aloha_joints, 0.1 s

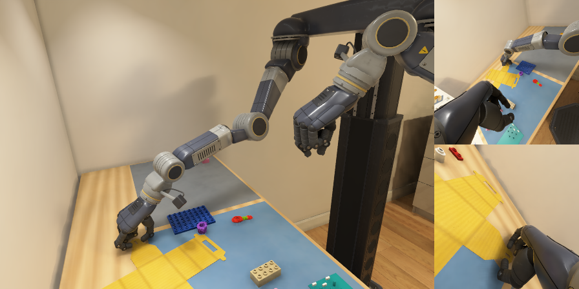R joints -9 49 15 27 -21 -38 -1, 705 -176 777, 2 -17 -98, 100 9 1, 13, tips 17 27 107, 17 66 107, 6 44 67, -10 40 59, -21 40 54. L joints 56 67 -67 120 77 -91 25, 384 133 1064, -21 -6 -98, -81 57 14, 3, tips 15 -34 125, 16 -60 125, 6 -44 74, -10 -40 66, -22 -39 59. Torso joints 627. Base. Camera 830 442 1263, -52 -79 -33, -83 56 -5
[0.976, 1.173, -1.163, 2.100, 1.339, -1.581, 0.435, 0.03, 0.015, -0.034, 0.125, 0.016, -0.060, 0.125, 0.006, -0.044, 0.074, -0.010, -0.040, 0.066, -0.022, -0.039, 0.059, -0.155, 0.861, 0.259, 0.476, -0.374, -0.667, -0.011, 0.13, 0.017, 0.027, 0.107, 0.017, 0.066, 0.107, 0.006, 0.044, 0.067, -0.010, 0.040, 0.059, -0.021, 0.040, 0.054, 0.627, 0.000, 0.000, 0.000]

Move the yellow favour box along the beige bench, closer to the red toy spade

[0.976, 1.174, -1.163, 2.101, 1.340, -1.581, 0.436, 0.03, 0.015, -0.034, 0.125, 0.015, -0.060, 0.125, 0.006, -0.044, 0.074, -0.010, -0.040, 0.065, -0.021, -0.039, 0.059, -0.148, 0.904, 0.241, 0.427, -0.417, -0.664, 0.022, 0.00, 0.017, 0.030, 0.105, 0.018, 0.061, 0.106, 0.006, 0.044, 0.065, -0.010, 0.040, 0.059, -0.021, 0.041, 0.053, 0.627, 0.000, 0.000, 0.001]
